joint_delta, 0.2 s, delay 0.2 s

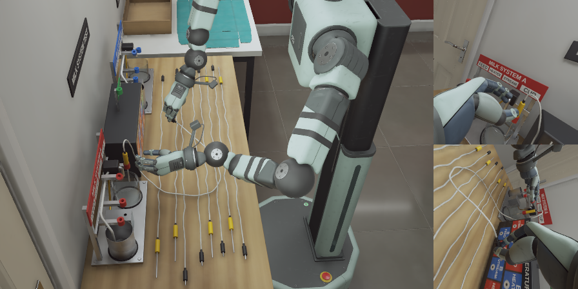R joints 119 -9 16 107 -11 24 -62, 498 -8 121, 32 -13 -94, 40 92 1, 0, tips 18 32 104, 13 50 105, 6 38 53, -9 32 49. L joints 38 50 92 103 -61 36 -59, 571 219 172, 82 -53 -22, -57 -81 -13, 21, tips 13 -23 104, 20 -57 105, 6 -57 105, -9 -34 51. Torso joints 834. Base. Camera 437 1113 1039, -6 -73 -68, -100 7 1

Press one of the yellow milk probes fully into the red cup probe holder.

R577522514611589565632500t500509497i501492498r500500500 L546653465623644506482501t500501500i500500500m499501500r500501504 B500500500
